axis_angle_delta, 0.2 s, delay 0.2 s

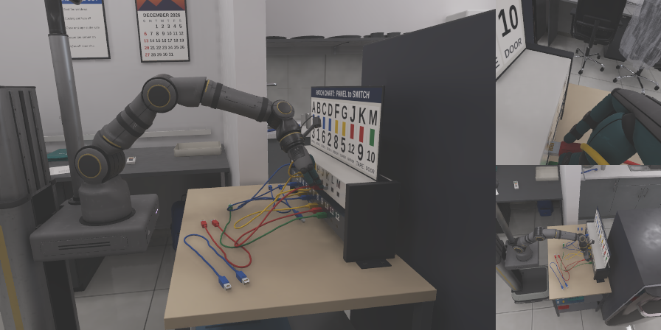R 627 -167 146, 51 -2 -86, -29 -95 -16, 7, tips 9 18 104, 15 39 104, 6 38 53. Base. Camera 352 -933 394, 12 97 -23, 99 -13 -3

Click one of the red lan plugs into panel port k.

position: 0.3 0.0 -0.1; rotation: 0.47 -0.03 -0.88 0.9; gripper: 0.0; thumb: 0.5 1.4 -0.3; index: 0.2 -1.6 -0.8; middle: 0.0 0.0 0.0
base: 0.0 0.0 0.0
